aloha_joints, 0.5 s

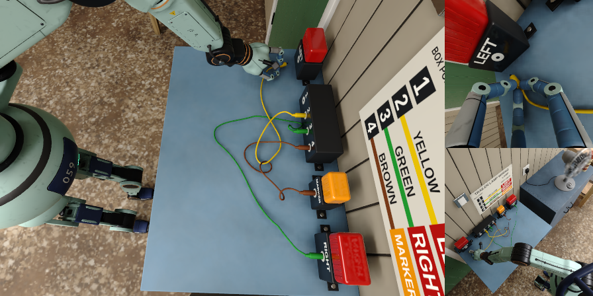R joints -30 58 84 20 -23 162, 652 367 14, 74 31 -59, -54 -24 -80, 6, tips 0 -12 144, 10 4 143, -10 4 143. Torso joints 285. Base. Camera 491 -191 628, -1 39 -92, 100 3 0
[-0.521, 1.020, 1.461, 0.343, -0.409, 2.833, 0.04, 0.000, -0.012, 0.144, 0.010, 0.004, 0.143, -0.010, 0.004, 0.143, 0.285, 0.000, 0.000, 0.000]

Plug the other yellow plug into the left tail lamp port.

[-0.521, 1.027, 1.457, 0.343, -0.411, 2.834, 0.00, 0.000, -0.010, 0.143, 0.004, 0.003, 0.141, -0.004, 0.002, 0.141, 0.285, 0.000, 0.000, 0.000]
